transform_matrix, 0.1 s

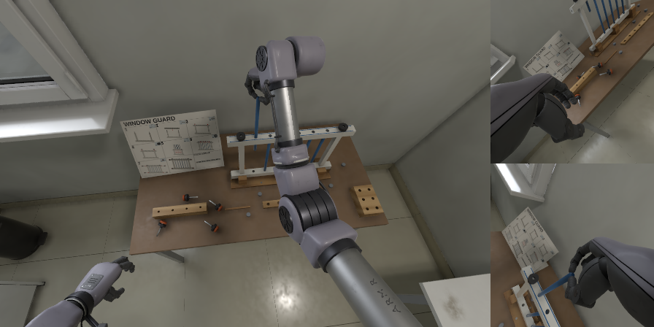R 710 -102 526, 4 1 -100, 87 50 4, 0, tips 15 35 108, 22 56 110, 5 45 63, -12 43 56, -28 41 51. L 289 345 263, 0 -1 -100, -97 26 0, 41, tips 15 -19 124, 23 -74 125, 5 -75 126, -11 -40 66, -27 -38 59. Base. Head -6 60. Camera 226 -7 990, 50 -6 -87, -11 -99 0
right matrix: -0.500 0.865 0.036 0.710 0.866 0.500 0.009 -0.102 -0.010 0.035 -0.999 0.526; gripper: 0.000; thumb: 0.015 0.035 0.108; index: 0.022 0.056 0.110; middle: 0.005 0.045 0.063; ring: -0.012 0.043 0.056; little: -0.028 0.041 0.051
left matrix: -0.259 -0.966 0.001 0.289 -0.966 0.259 -0.005 0.345 0.005 -0.002 -1.000 0.263; gripper: 0.041; thumb: 0.015 -0.019 0.124; index: 0.023 -0.074 0.125; middle: 0.005 -0.075 0.126; ring: -0.011 -0.040 0.066; little: -0.027 -0.038 0.059
base: 0.000 0.000 0.000
head: -0.111 1.046

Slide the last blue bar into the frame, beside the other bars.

right matrix: -0.500 0.865 0.037 0.710 0.866 0.500 0.009 -0.102 -0.010 0.036 -0.999 0.469; thumb: 0.020 0.051 0.099; index: 0.021 0.041 0.099; middle: 0.005 0.044 0.064; ring: -0.012 0.043 0.055; little: -0.028 0.040 0.051
left middle: 0.005 -0.076 0.126; ring: -0.012 -0.040 0.065
